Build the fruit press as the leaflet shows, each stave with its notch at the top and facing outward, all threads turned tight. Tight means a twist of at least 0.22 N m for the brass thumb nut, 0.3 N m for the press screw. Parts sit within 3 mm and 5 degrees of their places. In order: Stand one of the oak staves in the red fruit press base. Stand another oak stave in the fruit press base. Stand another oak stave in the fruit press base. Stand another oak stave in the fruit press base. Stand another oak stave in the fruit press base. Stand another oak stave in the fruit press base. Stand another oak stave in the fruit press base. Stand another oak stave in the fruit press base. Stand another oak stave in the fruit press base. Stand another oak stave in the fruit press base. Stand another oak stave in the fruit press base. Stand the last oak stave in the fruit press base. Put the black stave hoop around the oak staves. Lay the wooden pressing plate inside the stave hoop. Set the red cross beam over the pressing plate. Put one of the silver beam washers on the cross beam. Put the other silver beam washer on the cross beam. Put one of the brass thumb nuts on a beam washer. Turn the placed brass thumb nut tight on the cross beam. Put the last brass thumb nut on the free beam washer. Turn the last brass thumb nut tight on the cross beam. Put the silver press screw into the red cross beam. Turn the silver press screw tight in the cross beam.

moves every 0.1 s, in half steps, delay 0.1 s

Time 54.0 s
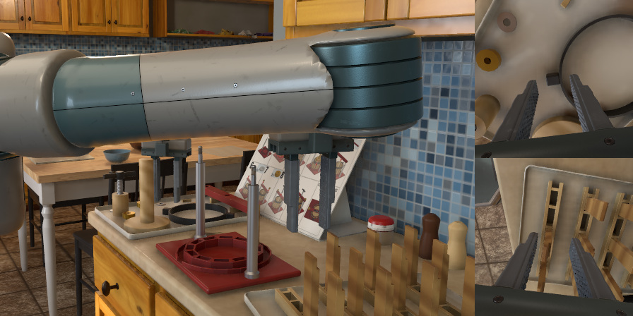C511 R528573463501600500595499530046e526507377 L450601624500600500597500476046e365520621

hold
hold
hold
hold
hold
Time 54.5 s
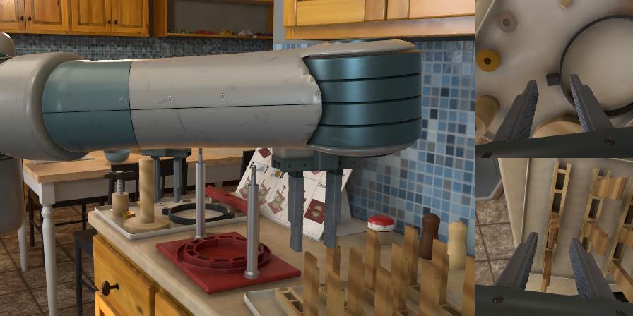C511 R528575458500600500595500530046e525509373 L450601624500600500597500476046e365520621

R498530498500502500500e503510504
R498558498e503520506
R498566498
R498552498500502500460
R500528500502500500460
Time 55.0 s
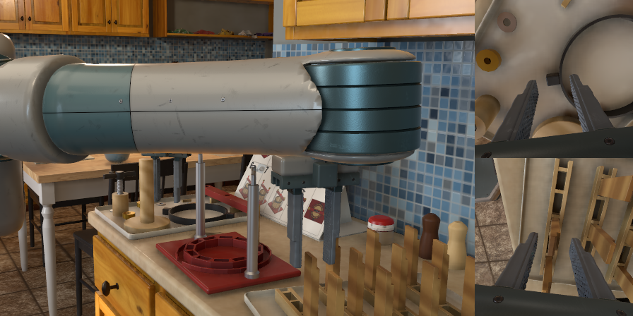C511 R528584458500600499596500529041e525512373 L450601624500600500597500476046e365520621

R498514498502500500460
hold
R498500498
R498476498500500502500
R496446501
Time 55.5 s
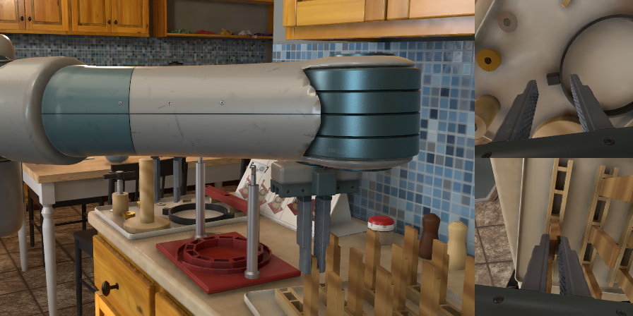C511 R528585458500600500596500529013e525513373 L450601624500600500597500476046e365520621

R483412509500498500500
R461392523500492500500
R433388546500480500500
R412396568498470500500e521438586
R398412591498462500500e524436616
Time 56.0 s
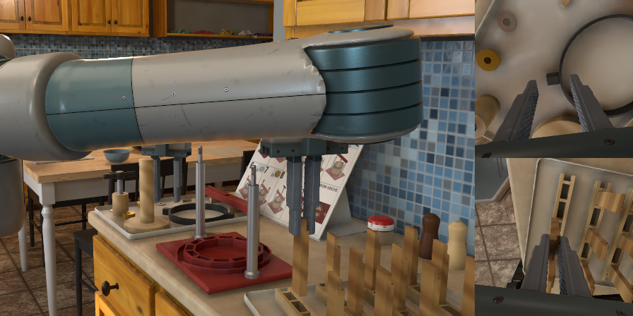C511 R518565466500600500592500539013e526504379 L449601624500600500597500476046e365520621

R393428608500458500500e523442636
R395446622500456502500e518452653
R403460634500456502500
R418472646500456502500
R431484654500456502500
